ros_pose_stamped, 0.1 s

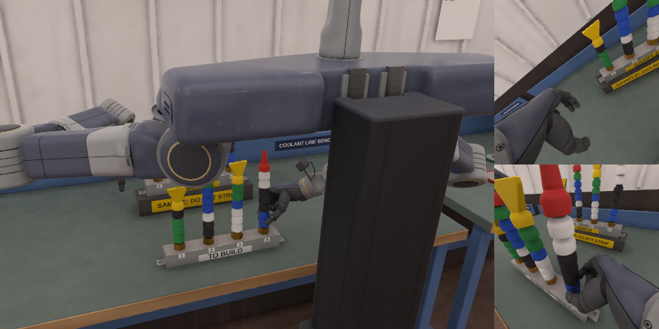R 427 -65 933, -16 63 -76, 97 26 1, 10, tips 19 27 124, 16 61 124, 6 44 65, -9 40 58, -21 40 52. L 540 309 1052, 0 0 -100, -99 -15 0, 60, tips 15 -9 124, 24 -85 126, 6 -85 126, -10 -41 65, -21 -39 59. Base. Camera -546 363 1555, 86 -33 -40, -35 -94 2
right_pose: {position: {x: 0.4270, y: -0.0650, z: 0.9330}, orientation: {x: -0.569, y: -0.746, z: -0.215, w: 0.269}}
right_gripper: {position: 0.0099}
right_thumb: {thumb_x: 0.0187, thumb_y: 0.0273, thumb_z: 0.1239}
right_index: {index_x: 0.0161, index_y: 0.0606, index_z: 0.1244}
right_middle: {middle_x: 0.0062, middle_y: 0.0437, middle_z: 0.0649}
right_ring: {ring_x: -0.0094, ring_y: 0.0403, ring_z: 0.0580}
right_little: {little_x: -0.0213, little_y: 0.0402, little_z: 0.0524}
left_pose: {position: {x: 0.5399, y: 0.3089, z: 1.0516}, orientation: {x: -0.758, y: 0.652, z: -0.002, w: 0.002}}
left_gripper: {position: 0.0604}
left_thumb: {thumb_x: 0.0150, thumb_y: -0.0094, thumb_z: 0.1241}
left_index: {index_x: 0.0241, index_y: -0.0850, index_z: 0.1258}
left_middle: {middle_x: 0.0065, middle_y: -0.0846, middle_z: 0.1255}
left_ring: {ring_x: -0.0095, ring_y: -0.0407, ring_z: 0.0655}
left_little: {little_x: -0.0213, little_y: -0.0394, little_z: 0.0593}
base: {forward: 0.0000, left: 0.0000, turn_left: 0.000}

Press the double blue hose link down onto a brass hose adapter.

right_pose: {position: {x: 0.4256, y: -0.0655, z: 0.9244}, orientation: {x: -0.572, y: -0.747, z: -0.205, w: 0.270}}
right_gripper: {position: 0.0000}
right_thumb: {thumb_x: 0.0199, thumb_y: 0.0662, thumb_z: 0.1059}
right_index: {index_x: 0.0235, index_y: 0.0251, index_z: 0.1047}
right_middle: {middle_x: 0.0062, middle_y: 0.0447, middle_z: 0.0629}
right_ring: {ring_x: -0.0104, ring_y: 0.0408, ring_z: 0.0564}
right_little: {little_x: -0.0211, little_y: 0.0404, little_z: 0.0515}
left_pose: {position: {x: 0.5414, y: 0.3087, z: 1.0511}, orientation: {x: -0.758, y: 0.652, z: -0.001, w: 0.001}}
left_gripper: {position: 0.0608}
left_thumb: {thumb_x: 0.0146, thumb_y: -0.0090, thumb_z: 0.1243}
left_index: {index_x: 0.0242, index_y: -0.0851, index_z: 0.1255}
left_middle: {middle_x: 0.0064, middle_y: -0.0843, middle_z: 0.1253}
left_ring: {ring_x: -0.0095, ring_y: -0.0407, ring_z: 0.0656}
left_little: {little_x: -0.0211, little_y: -0.0394, little_z: 0.0590}
